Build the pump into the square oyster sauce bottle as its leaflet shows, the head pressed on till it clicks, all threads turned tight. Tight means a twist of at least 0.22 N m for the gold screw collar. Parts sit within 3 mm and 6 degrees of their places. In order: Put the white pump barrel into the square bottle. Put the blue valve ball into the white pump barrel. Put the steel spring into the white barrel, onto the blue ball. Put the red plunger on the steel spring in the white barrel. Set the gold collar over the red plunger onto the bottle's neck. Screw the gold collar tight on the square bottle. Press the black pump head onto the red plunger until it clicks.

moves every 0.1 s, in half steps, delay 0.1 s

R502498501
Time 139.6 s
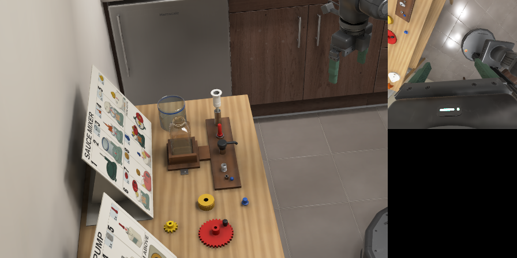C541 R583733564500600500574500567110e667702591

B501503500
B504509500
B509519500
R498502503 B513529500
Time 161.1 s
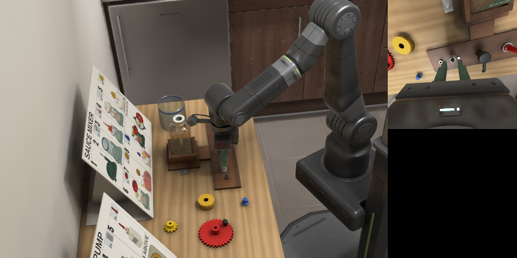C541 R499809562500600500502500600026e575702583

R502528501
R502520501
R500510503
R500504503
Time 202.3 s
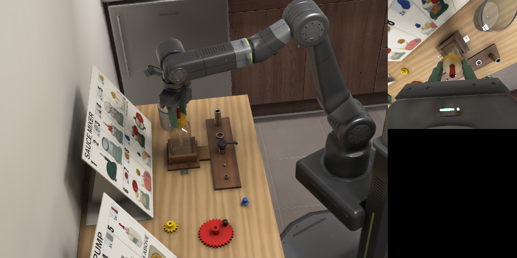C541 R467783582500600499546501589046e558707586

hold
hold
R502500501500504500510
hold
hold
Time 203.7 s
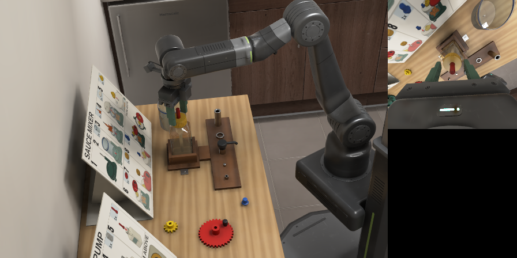C541 R467778582500600500550501587050e559707586

R513438499500492500500
R527464500500486500500
R547498500500480500500
R563528501500476500500
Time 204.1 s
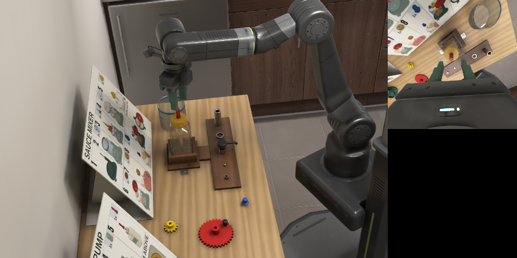C541 R471766582500600500542501591044e565704587

R572554500500472500500
R574568499500468500500
R572578500500466500500
R566580501500466500500
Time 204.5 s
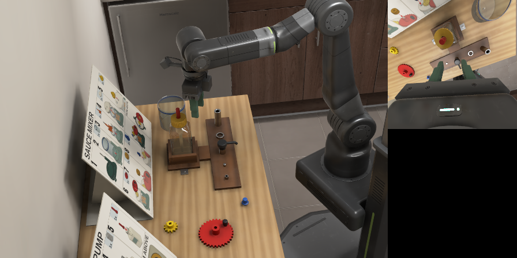C541 R485778582500600500522500598044e577701589

R557580499500468500500
R550574499500470500500
R536560501500478500500
R522542501500486500500
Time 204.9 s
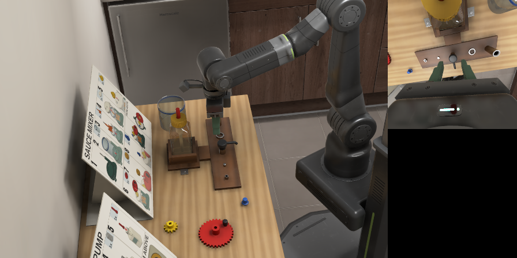C541 R497795581500600500499500600044e582700590

R509526501
R504512501
R502504501
hold
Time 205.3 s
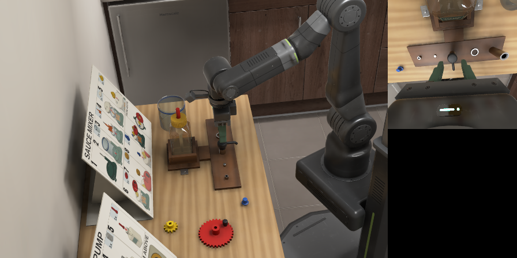C541 R498800581500600500495500600044e581700590

hold
hold
R503520502
R503540502
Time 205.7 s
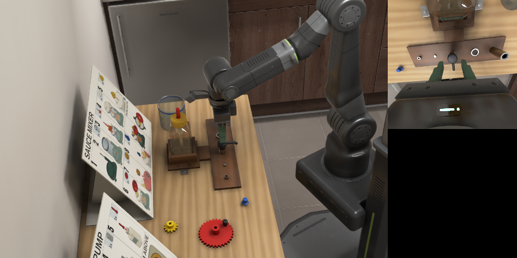C541 R498800581500600500495500600044e581700590

R502548501
R500540500
R502528501
R502514501
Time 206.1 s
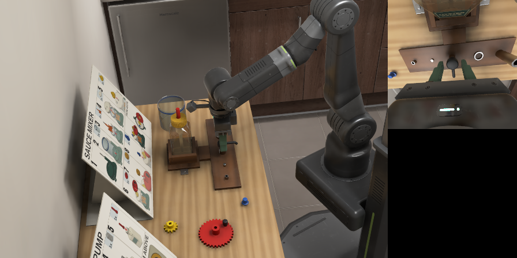C541 R498810581500600500495500600044e577701588

hold
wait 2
R502500501500500500475
hold
hold
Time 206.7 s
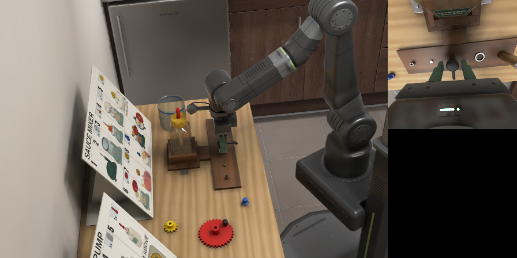C541 R499811581500600500495500600044e576701588

hold
hold
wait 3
R502480501
R502456501
